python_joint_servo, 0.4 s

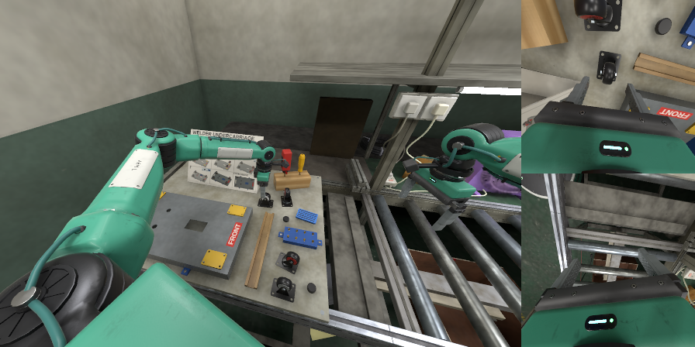R joints 102 33 -97 87 -80 91 -72, 639 -183 264, 0 -1 -100, 82 58 0, 110. L joints 91 47 -107 83 94 -74 -34, 654 333 92, 0 0 -100, -93 -36 0, 70. Torso joints 611. Base. Camera 118 31 641, 69 41 -59, 51 -86 -1
right.servo_j([1.785, 0.583, -1.692, 1.521, -1.399, 1.592, -1.256])
right.gripper.move(0.110)
left.servo_j([1.593, 0.825, -1.871, 1.441, 1.638, -1.288, -0.596])
left.gripper.move(0.070)
torso.move(0.611)
base.move(0.000, 0.000, 0.000)

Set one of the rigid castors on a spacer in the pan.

right.servo_j([1.785, 0.583, -1.692, 1.521, -1.398, 1.593, -1.257])
left.servo_j([1.595, 0.808, -1.871, 1.432, 1.639, -1.287, -0.578])
